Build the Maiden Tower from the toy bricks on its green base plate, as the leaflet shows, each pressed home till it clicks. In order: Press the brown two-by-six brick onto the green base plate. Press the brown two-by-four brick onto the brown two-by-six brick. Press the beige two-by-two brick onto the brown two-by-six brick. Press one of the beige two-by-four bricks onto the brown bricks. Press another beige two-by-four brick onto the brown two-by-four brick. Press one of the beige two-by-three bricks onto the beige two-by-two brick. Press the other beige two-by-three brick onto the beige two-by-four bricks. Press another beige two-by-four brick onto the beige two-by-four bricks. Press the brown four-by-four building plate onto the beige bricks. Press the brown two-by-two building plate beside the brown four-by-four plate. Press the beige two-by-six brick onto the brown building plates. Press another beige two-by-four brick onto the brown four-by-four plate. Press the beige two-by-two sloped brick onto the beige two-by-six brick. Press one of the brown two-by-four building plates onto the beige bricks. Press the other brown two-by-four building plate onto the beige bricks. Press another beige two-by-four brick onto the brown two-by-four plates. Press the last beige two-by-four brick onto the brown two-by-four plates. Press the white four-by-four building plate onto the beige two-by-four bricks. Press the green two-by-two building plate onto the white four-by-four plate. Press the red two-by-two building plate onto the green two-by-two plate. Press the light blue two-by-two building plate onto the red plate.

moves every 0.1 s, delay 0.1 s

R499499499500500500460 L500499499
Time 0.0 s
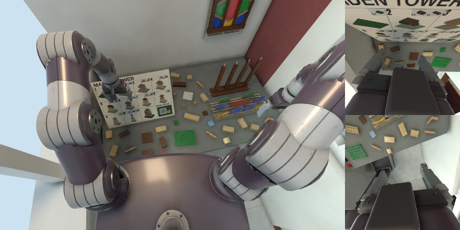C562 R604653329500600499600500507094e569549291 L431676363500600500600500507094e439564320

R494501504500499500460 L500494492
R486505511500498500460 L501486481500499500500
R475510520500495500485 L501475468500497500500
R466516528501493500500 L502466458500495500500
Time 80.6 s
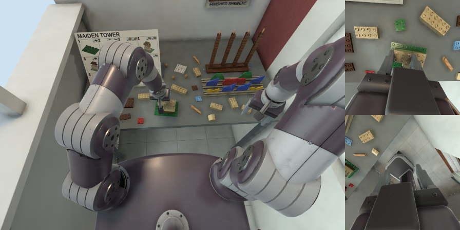C562 R579645320500600500585500448071e553538279 L484683367503595531600499492047e470568316

hold
hold
hold
hold
L499489499
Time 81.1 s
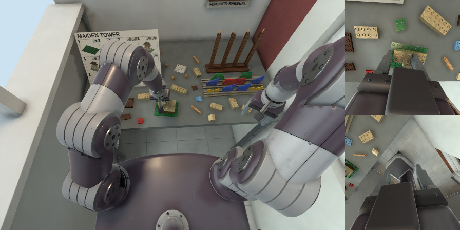C562 R579645320500600500585500448071e553538278 L484683367502595530600500492056e471568316

L501479498500499500500
L512478496499496500500
L526483493496491500487
L541491489493485499500
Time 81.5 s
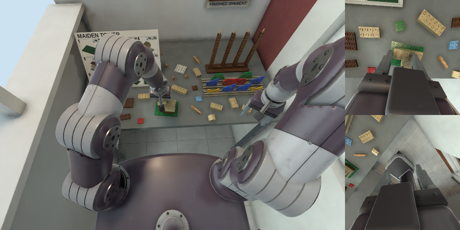C562 R579645320500600500585500448071e553538278 L486677366502595530600500494056e472563314

L553498485490479499500
L558503484488473497500
L559505484486470495500
L559507484486468493500
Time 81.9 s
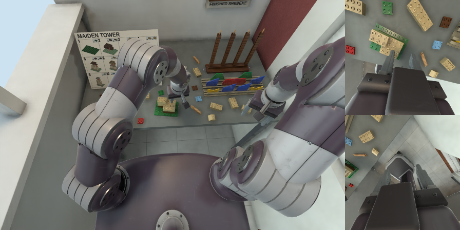C562 R579645320500600500585500448071e553538278 L506675362496598517597500524043e484566313

L560509484486466492500
L561510484487466490500
L559511485489469489500
L555511486492474490500
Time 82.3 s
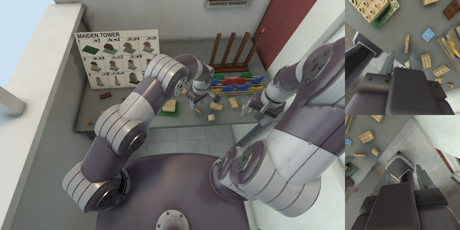C562 R579645320500600500585500448071e552538278 L531679355503600496575500567043e495579314

L549510488495479491500
L539507490497486493500
L528504493498491495500
L514502497
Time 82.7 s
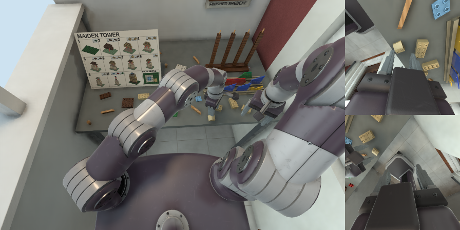C562 R579645320500600500585500448071e552538278 L552683350516598490551500586043e502589313

hold
hold
hold
hold
